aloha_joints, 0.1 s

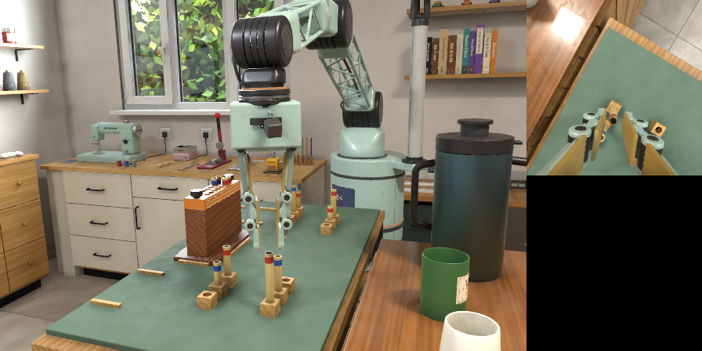R joints -35 63 42 0 76 -23, 904 608 176, 0 0 -100, 85 -53 0, 30. Torso joints 175. Base. Camera 1356 1271 453, -54 -81 -20, -83 56 -3
[-0.607, 1.094, 0.727, 0.003, 1.322, -0.401, 0.17, 0.175, 0.000, 0.000, 0.000]

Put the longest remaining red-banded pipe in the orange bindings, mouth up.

[-0.606, 1.099, 0.743, 0.006, 1.298, -0.402, 0.17, 0.175, 0.000, 0.000, 0.000]
